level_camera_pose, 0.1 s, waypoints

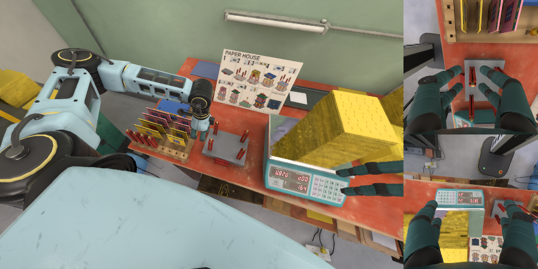R 360 286 39, 0 100 0, -98 0 22, 112, tips 19 -66 131, 19 66 131, -19 66 131, -19 -66 131. L -2 500 294, 0 100 0, 32 0 95, 30, tips 19 23 131, 19 -23 131, -19 -23 131, -19 23 131. Base. Head 25 60. Camera 1481, 0 87 50, 100 0 0
R590571260500600500402500522112t500500500i500500500m500500500r500500500 L499625324500600500532500595030t500500500i500500500m500500500r500500500 B500500500 E500500

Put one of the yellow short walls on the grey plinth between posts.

L482627326500600500532500595030
